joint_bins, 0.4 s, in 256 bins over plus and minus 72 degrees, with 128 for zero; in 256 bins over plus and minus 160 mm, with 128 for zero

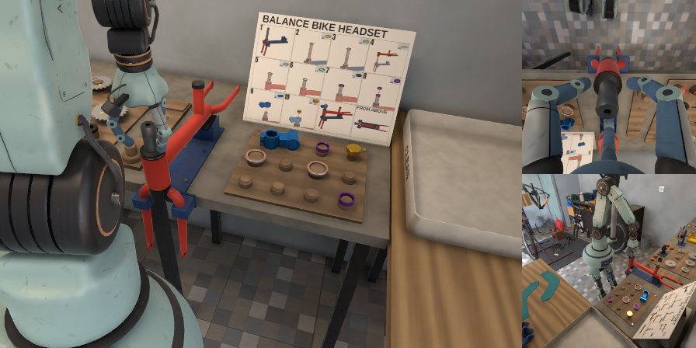R joints -24 3 137 -6 33 -40, 274 126 165, 1 0 -100, 37 93 0, 60, tips 0 -38 146, 33 19 146, -33 19 147. Torso joints 285. Base. Camera -195 -296 598, 70 28 -66, 40 -92 4

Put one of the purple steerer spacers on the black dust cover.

133 115 121 131 148 119 88 128 132 128 124 126 128 132 126 128 128 128 128 128
